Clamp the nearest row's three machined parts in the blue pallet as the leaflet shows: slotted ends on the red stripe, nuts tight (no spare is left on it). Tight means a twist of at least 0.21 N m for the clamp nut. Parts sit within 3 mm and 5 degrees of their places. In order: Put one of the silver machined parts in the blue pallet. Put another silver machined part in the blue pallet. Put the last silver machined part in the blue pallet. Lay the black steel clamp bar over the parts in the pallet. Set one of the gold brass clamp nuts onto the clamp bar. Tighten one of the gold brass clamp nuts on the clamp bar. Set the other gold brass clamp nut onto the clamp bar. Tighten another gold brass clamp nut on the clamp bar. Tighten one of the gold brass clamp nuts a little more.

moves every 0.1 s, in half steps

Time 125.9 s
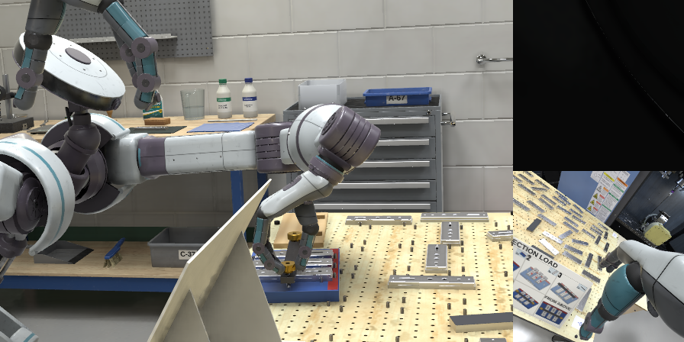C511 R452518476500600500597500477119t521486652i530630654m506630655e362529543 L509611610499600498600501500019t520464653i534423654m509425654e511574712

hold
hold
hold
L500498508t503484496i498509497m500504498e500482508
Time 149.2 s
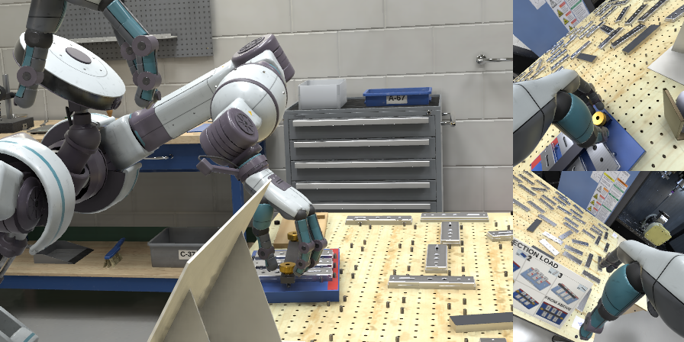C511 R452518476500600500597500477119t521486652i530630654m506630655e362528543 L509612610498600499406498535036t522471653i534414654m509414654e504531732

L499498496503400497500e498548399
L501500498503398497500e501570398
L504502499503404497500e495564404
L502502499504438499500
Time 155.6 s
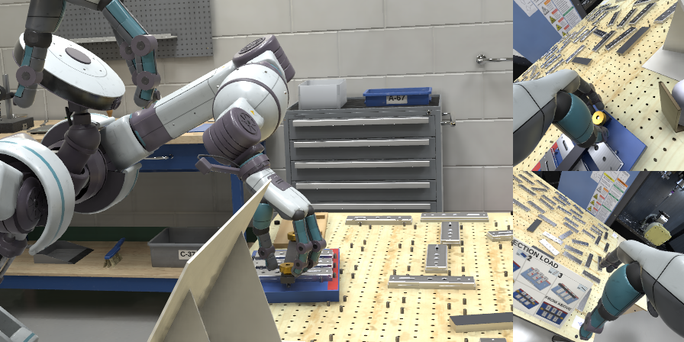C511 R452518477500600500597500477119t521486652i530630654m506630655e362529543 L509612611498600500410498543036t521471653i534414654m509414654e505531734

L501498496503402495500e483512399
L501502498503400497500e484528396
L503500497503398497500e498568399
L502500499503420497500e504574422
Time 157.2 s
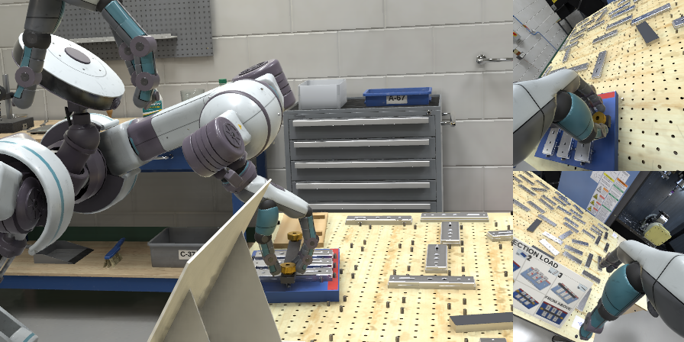C511 R451518476500600500597500477119t521486652i530630654m506630655e362529543 L509612610499600501404500471023t522463653i534420654m509419655e505544713

L499500502500590500500t502479492i499508497m500510495
L501498504499602502500t501479493i499510497m499512496e533514605
L501500504497604503500
L501498502497602503500e531542606
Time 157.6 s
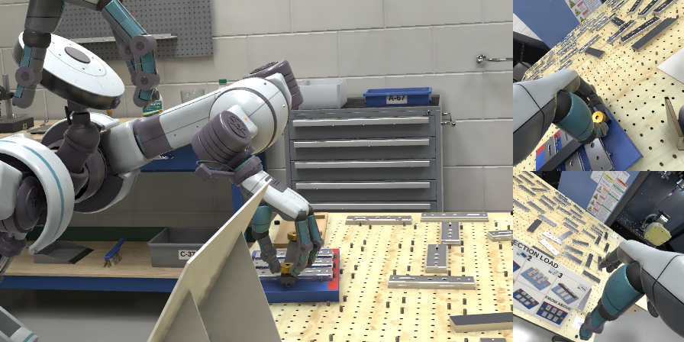C511 R452517476500600500597500477119t521486652i530630654m506630655e362528543 L509612610500600502409499541020t523461652i534421654m508421654e511546733

L501498502497598503500m500511496e519530588
L501500502497590503500e502488572
L501500502497580503500e499486552
L500498500499574502500
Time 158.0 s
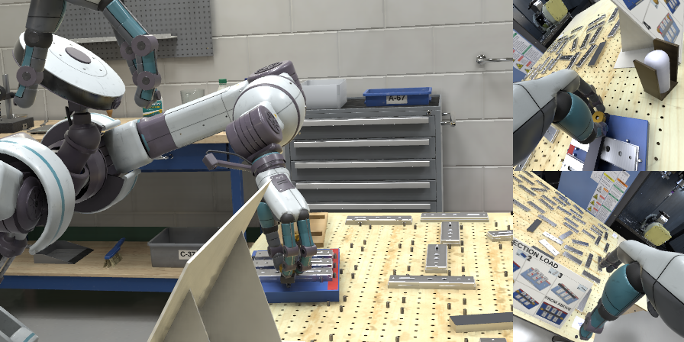C511 R452517476500600500597500477119t521486652i530630654m506630655e362528543 L509612611500600502454499589020t523461652i534422654m508421654e512547748

L500498500499572502500e517556522
L500500500497572505500
L500498500499572504500t499479494i499508498
L500498500501574502500
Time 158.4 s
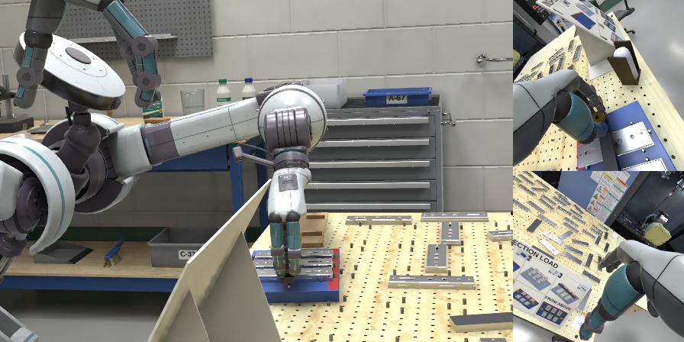C511 R452518476500600500597500477119t521486652i530630654m506630655e362529543 L509612611500600501506499600020t523461653i534422654m508421654e516561750

L500500500501576502500e510570462
L500500500501580502500
L499500498501586502500e499552425
L499500498502594501500
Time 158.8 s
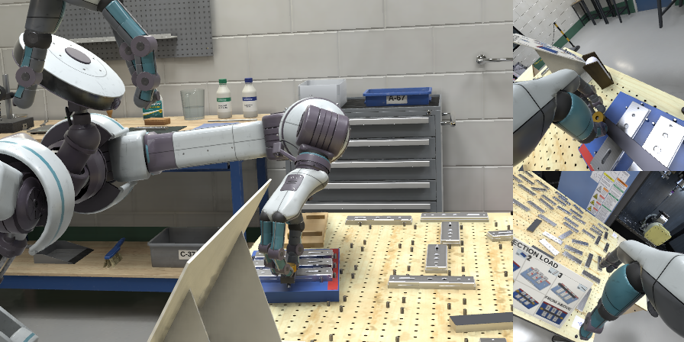C511 R452518476500600500597500477119t521486652i530630654m506630655e362529543 L509612611500600499562500579020t522461653i534422654m508421654e517575739

L499500498502600501500e483526390
L498500499502602501500
L498500499504604499500e467476385
L498498499506588498500e465444402
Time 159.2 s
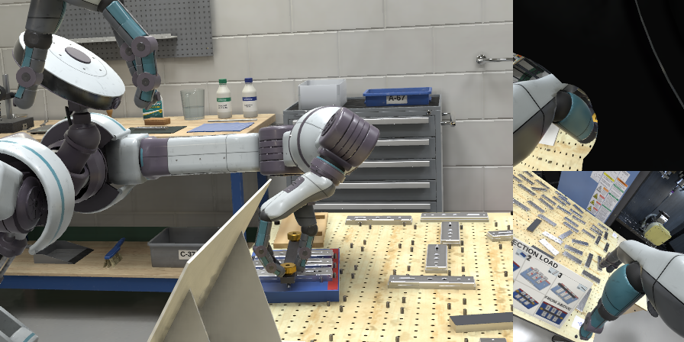C511 R452518476500600500597500477119t521486652i530630654m506630655e362529543 L510612611499600498599501515019t522461653i534422654m508421654e513577717

L496498499506548498500
Le491480482
Lt498478492
hold
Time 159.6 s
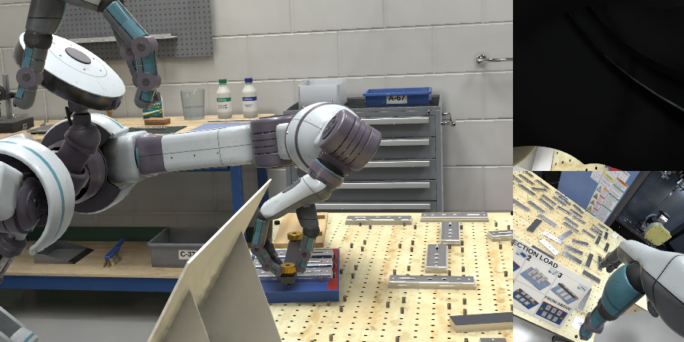C511 R452518476500600500597500477119t521486652i530630654m506630655e362529543 L510612611499600500600501494020t522462653i534423654m508421654e510572710

L496498501502500499500t499487496i499504499m500506498
Lt501497500i500501500m500501500e499490502
L498498501502496499500t501500500i500499500m500499500
L498498501502494499500t501500500i500499500
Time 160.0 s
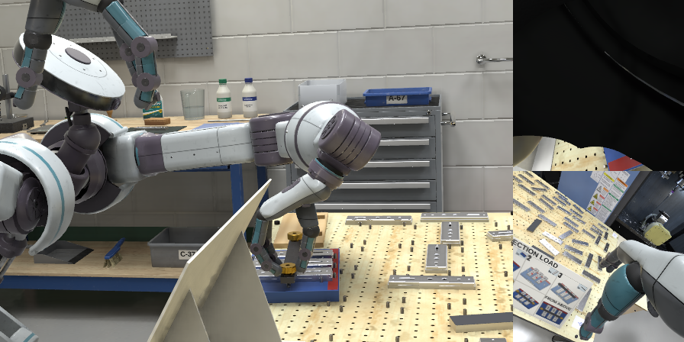C511 R452518476500600500597500477119t521486652i530630654m506630655e362529543 L510612611499600500600501495022t522464654i534422654m508421655e510570710

L499500502502488499500i500498500m500499500e503490512
L499500502500472500500t500499500i500498500m500499500
L498500501500450500500t500502500i500495500m500496500
L499500502500420500500t500506499i500493500m500493500e526494588
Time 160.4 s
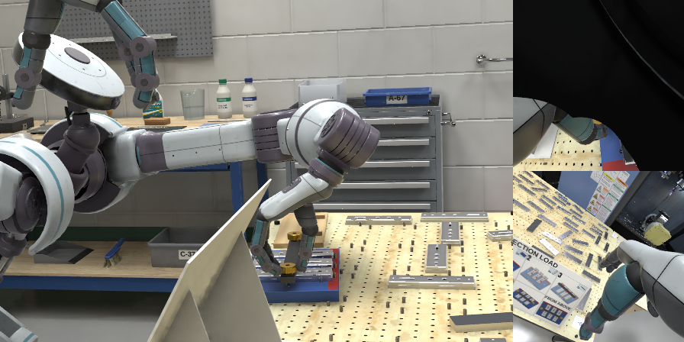C511 R451518476500600500597500477119t521486652i530630654m506630655e362529543 L509612611500600501599500516027t522466654i534420654m508419654e512570716

L499500502499400498500t500506499i500495500m500495500
L499498504498394499500m501497500e519464622
L499498502496398501500t500501500
L498496501496408501500t500499500i500499500e497434588
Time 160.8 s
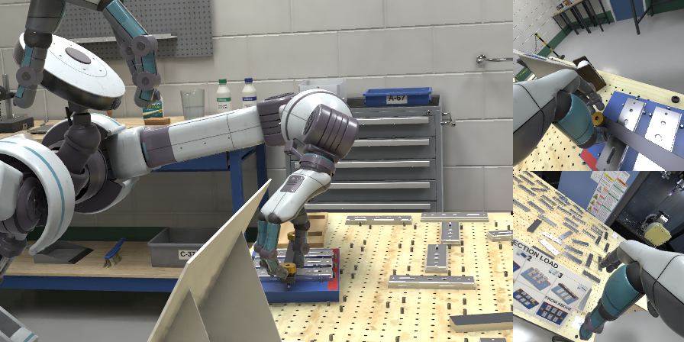C511 R452518476500600500597500477119t521486652i530630654m506630655e362529543 L509612611500600503562498579037t522472653i534415654m509414654e516562738

L498500499496416499500
L498498499496422499500e476404547
L498500501496428499500
L500498500496434499500e457388510
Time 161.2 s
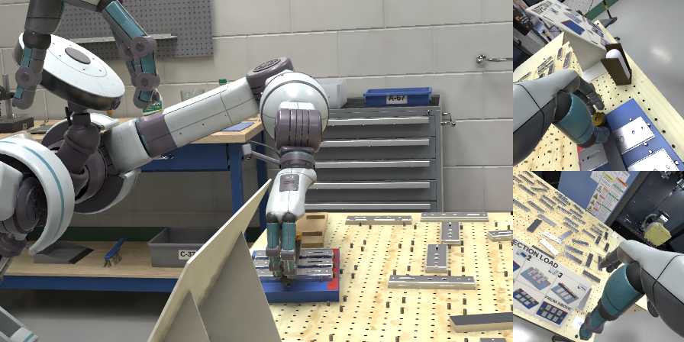C511 R451518476500600500597500477119t521486652i530630654m506630655e362529543 L509612611499600502508498600037t522471653i534414654m509413654e511542748

L500500500498436499500
L498500501499436498500
L498500501499438498500e442404467
L499498498499438498500e464446469
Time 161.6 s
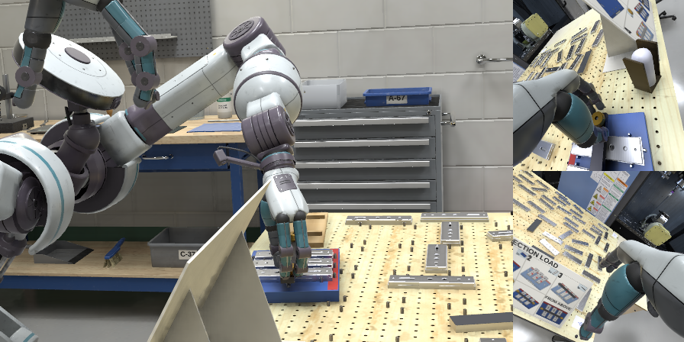C511 R451518476500600500597500477119t521486652i530630654m506630655e362528543 L509612611499600501462499592037t522471653i534414654m509413654e499520744

L502500499499434498500e488486472
L504500499499426498500e505516467
L503498497499418496500e513532452
L501498496501408496500
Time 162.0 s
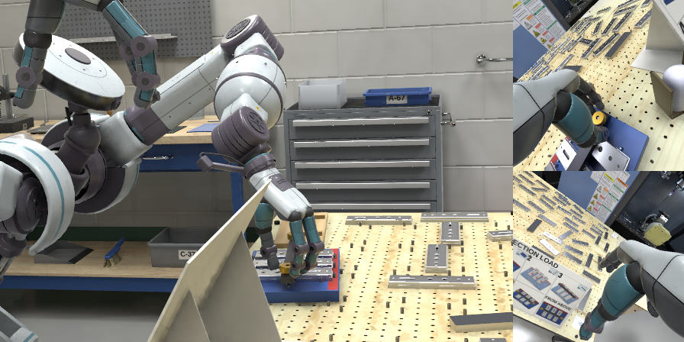C511 R452518476500600500597500477119t521486652i530630654m506630655e362529543 L509612611498600500420499560037t522471653i534414654m509413654e500522737

L501498496501400498500e483504405
L498498494503396497500e496536401
L501500496503394497500e519586401
L504502499503412497500e522592419
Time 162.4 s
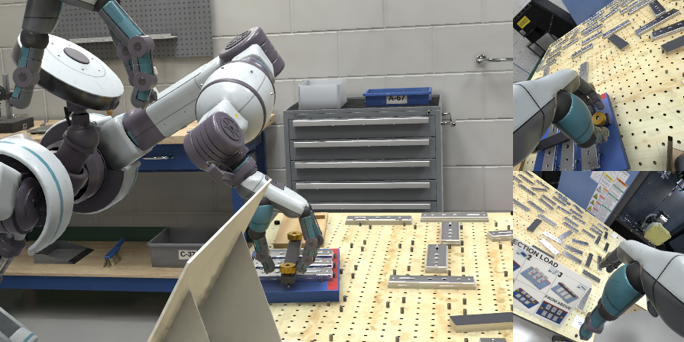C511 R451518476500600500597500477119t521486652i530630654m506630655e362529543 L509611610499600499401499488037t522471653i534414654m509413654e500530718

L504504501503454497500
hold
hold
hold
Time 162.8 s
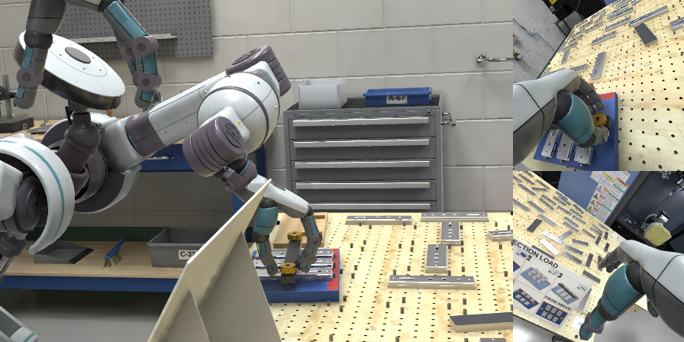C511 R452518476500600500597500477119t521486652i530630654m506630655e362528543 L509612610500600500405500468037t522471653i534414654m509413654e501536713

hold
L502502499501500502500m500501500e509520502
L500502500501502502500t500496500i500503500m500505500e513528502
L501504502500504500500t500492500i500507500m500508500e514528504
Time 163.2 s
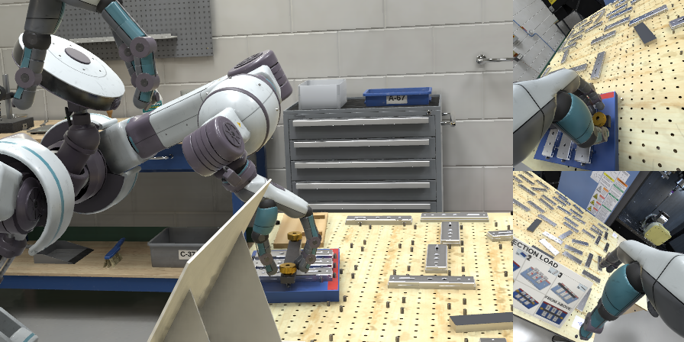C511 R452518476500600500597500477119t521486652i530630654m506630655e362529543 L509612610499600501405499469035t522470653i534414654m509415654e503539713

L500500500500508500500t500490500i500510500m500511500e511518509
L498500501500522500500t499491500i500509500m500505500e512512521
L498500501500540500500t499502500i500504500m500500499
L498502501500570500500t500496498i499500499m500504498e522504569
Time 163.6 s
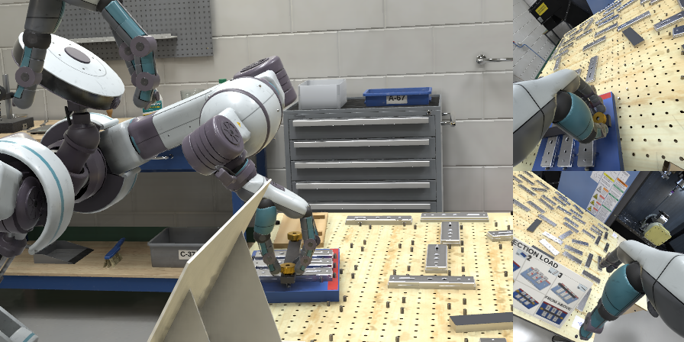C511 R452518476500600500597500477119t521486652i530630654m506630655e362528543 L509612610500600501401500485022t522464654i534422655m509420655e506542718

L498502501499596502500t501488496i498504498m499509496
L499500502499608502500t502479494i498508497m499512496e534530611
L499500502497608503500t502478493i499510497m499513495
L499498502496598501500e527550592
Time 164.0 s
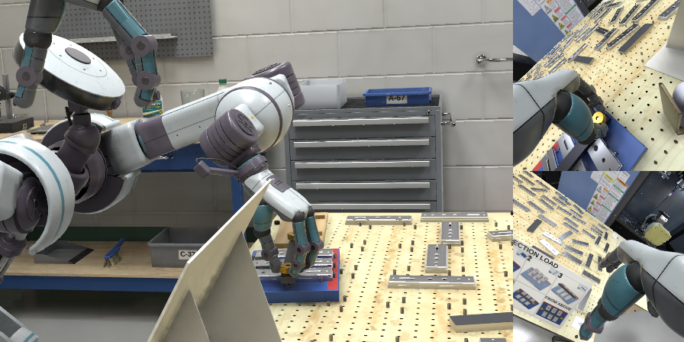C511 R452518476500600500597500477119t521486652i530630654m506630655e362529543 L509612610500600502418498557020t523462653i534422654m509422654e512548738

L499498502496588501500t501480494
L499498502499582502500
L501498502499578504500e516554539
L500498500497576505500
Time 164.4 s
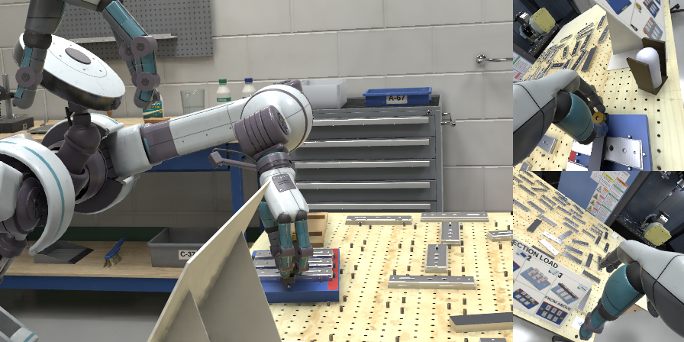C511 R452518476500600500597500477119t521486652i530630654m506630655e362529543 L509612611500600502467499594019t523462653i534422654m508422654e516558749

L500498500497574503500
L499498502499572502500e507546490
L498498501501572502500
L498498501501574502500e504550463
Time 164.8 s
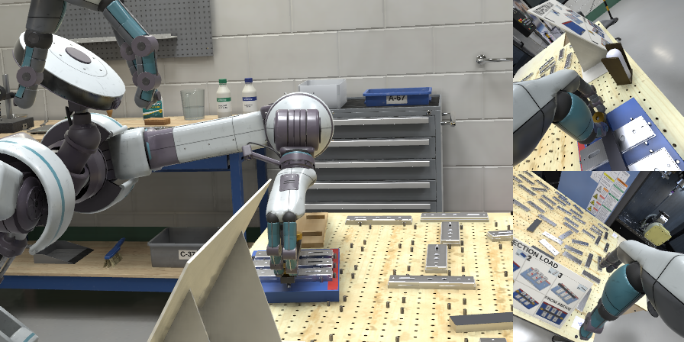C511 R452518476500600500597500477119t521486652i530630654m506630655e362528543 L509612611500600500521500598019t523462653i534423654m508422654e517570748

L501500502501580502500
L500500500501586502500
L500500500502594501500e489530405
L500500500502604499500
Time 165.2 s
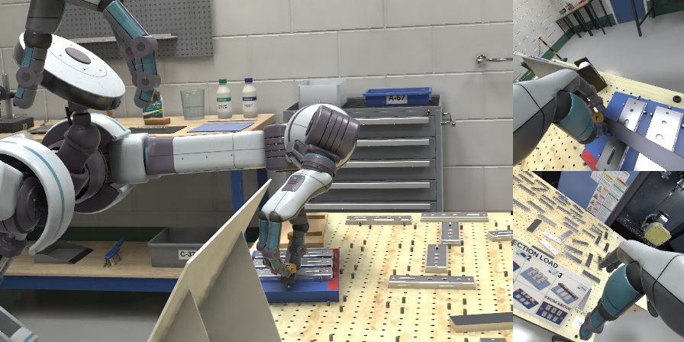C511 R452518476500600500597500477119t521486652i530630654m506630655e362529543 L509612611499600499575501566019t523462653i534423654m508421654e517580733

L500500500502608499500e473500379
L500498500504608499500t500480493e465474379
L498498499504582499500e468456411
L498498499504540499500
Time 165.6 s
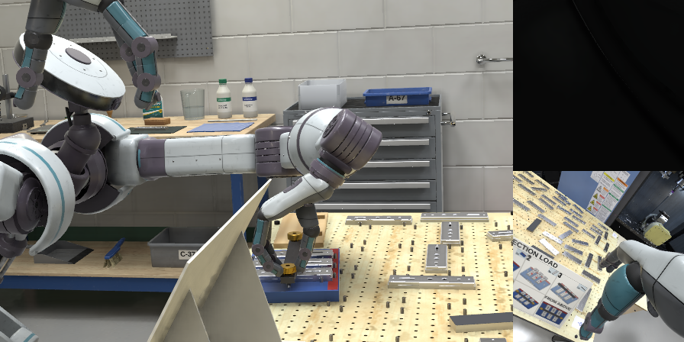C511 R452518476500600500597500477119t521486652i530630654m506630655e362529543 L510612611498600499600502498019t523462653i534423654m508422654e511577711

hold
L499498502
hold
Lt500489497i499504499m500505498
